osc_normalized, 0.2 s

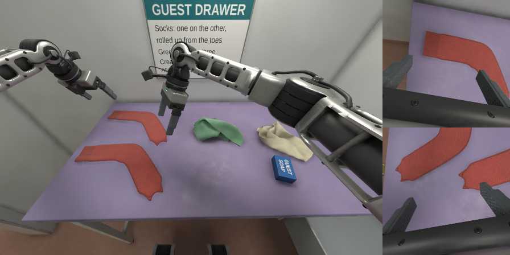R 464 90 959, -23 35 -91, 92 39 -8, 110. L 612 383 970, 44 -12 -89, -11 -99 8, 110. Base. Head 0 43. Camera 123 0 1247, 73 0 -68, 0 -100 0

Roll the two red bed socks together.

[0.056, 0.083, -0.046, -0.121, -0.131, 0.053, -1.00, 0.000, 0.000, 0.000, 0.000, 0.000, 0.000, -1.00, 0.000, 0.000, 0.000, 0.000, 0.000]
